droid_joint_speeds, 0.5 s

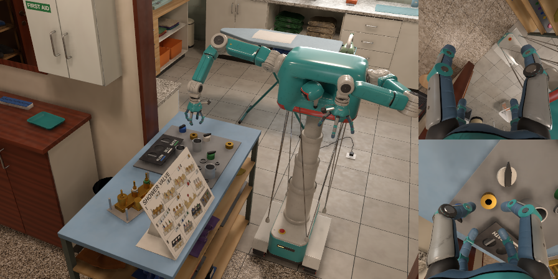R joints -40 100 -2 97 99 -48 -6, 221 -646 129, 1 -1 -100, 100 1 1, 58, tips 0 -36 123, 36 0 123, 0 36 123, -36 0 123. L joints 87 49 -59 109 -79 102 -10, 396 140 391, 0 0 -100, 0 -100 0, 126, tips 0 73 123, 73 0 123, 0 -73 123, -73 0 123. Torso joints 563. Base. Camera 2059 225 1348, -77 -32 -55, -40 92 2

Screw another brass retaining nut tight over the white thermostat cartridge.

[0.53, -0.39, -0.39, -0.17, -0.37, -0.15, -0.95, 0.54, 0.000, 0.000, 0.000, 0.000, 0.000, 0.000, 0.000, 0.000, 0.000, 0.000, 0.000, 0.000, 0.00, 0.00, 0.00, 0.00, 0.00, 0.00, 0.00, 0.00, 0.000, 0.000, 0.000, 0.000, 0.000, 0.000, 0.000, 0.000, 0.000, 0.000, 0.000, 0.000, 0.000, 0.000, 0.000, 0.000]
